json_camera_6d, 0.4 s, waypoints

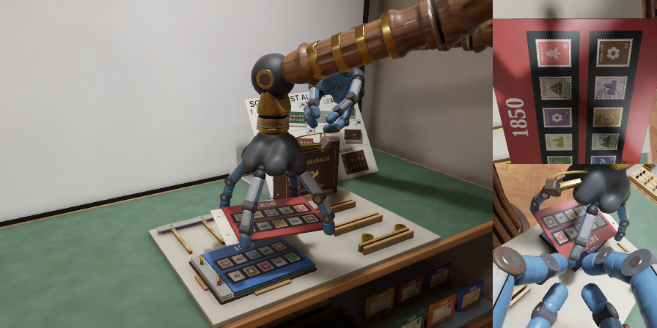R 177 -104 972, -42 77 -48, -65 11 75, 29, tips 0 -24 179, 23 0 179, 0 24 179, -24 0 179. L 54 107 853, 2 94 33, 87 15 -47, 195, tips 0 117 173, 116 0 175, 1 -115 175, -117 1 175. Base. Camera 506, -2 -94 -34
{"right": {"position": [0.177, -0.104, 0.972], "rotation": [-0.634, -0.625, -0.455, -0.650, 0.113, 0.751], "gripper": 0.029, "thumb": [0.000, -0.024, 0.179], "index": [0.023, 0.000, 0.179], "middle": [0.000, 0.024, 0.179], "ring": [-0.024, 0.000, 0.179]}, "left": {"position": [0.054, 0.107, 0.853], "rotation": [0.488, -0.294, 0.822, 0.873, 0.146, -0.466], "gripper": 0.195, "thumb": [0.000, 0.117, 0.173], "index": [0.116, 0.000, 0.175], "middle": [0.001, -0.115, 0.175], "ring": [-0.117, 0.001, 0.175]}, "base": [0.000, 0.000, 0.000]}

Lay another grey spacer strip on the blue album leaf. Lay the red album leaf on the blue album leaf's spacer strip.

{"right": {"position": [0.172, -0.106, 1.008], "rotation": [-0.600, -0.372, -0.708, -0.761, -0.008, 0.649], "gripper": 0.029, "thumb": [0.000, -0.024, 0.178], "index": [0.023, 0.000, 0.179], "middle": [0.000, 0.024, 0.179], "ring": [-0.025, -0.001, 0.179]}, "left": {"position": [0.053, 0.153, 0.869], "rotation": [0.282, -0.317, 0.906, 0.959, 0.085, -0.269], "gripper": 0.195, "thumb": [0.000, 0.108, 0.177], "index": [0.106, 0.006, 0.179], "middle": [-0.003, -0.105, 0.179], "ring": [-0.105, -0.001, 0.179]}, "base": [0.000, 0.000, 0.000]}
